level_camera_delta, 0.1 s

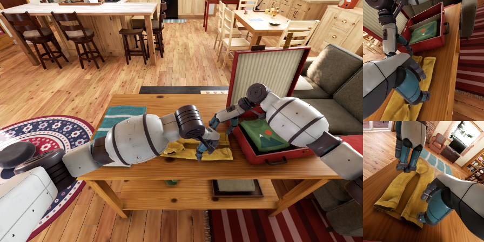R 208 603 529, -2 100 0, -100 -2 6, 41, tips 22 27 153, 30 89 154, 6 89 154. L 100 579 379, -11 99 -9, -74 -14 -66, 40, tips 21 -28 153, 30 -88 154, 6 -88 154. Base. Head 0 45. Camera 1449, 0 71 71, 100 0 0

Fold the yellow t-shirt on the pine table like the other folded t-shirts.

R500501500500500500501t500500500i500500500m500501500 L519500508502518496501t500500500i501500500m500500500 B500500500
